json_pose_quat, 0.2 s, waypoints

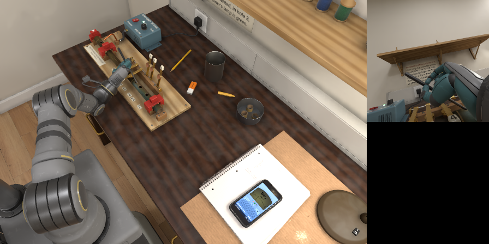R 462 475 108, 73 68 -12, 59 -53 61, 0, tips 14 30 91, 16 45 92, 6 37 53. Base. Camera 157 -303 884, 33 45 -83, 80 -60 0
{"arm": {"position": [0.462, 0.475, 0.108], "rotation": [0.030, -0.569, -0.485, -0.663], "gripper": 0.000, "thumb": [0.014, 0.030, 0.091], "index": [0.016, 0.045, 0.092], "middle": [0.006, 0.037, 0.053]}, "base": [0.000, 0.000, 0.000]}

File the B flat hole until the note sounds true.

{"arm": {"position": [0.463, 0.484, 0.116], "rotation": [0.030, -0.568, -0.485, -0.664], "thumb": [0.016, 0.045, 0.082], "index": [0.020, 0.030, 0.081]}}
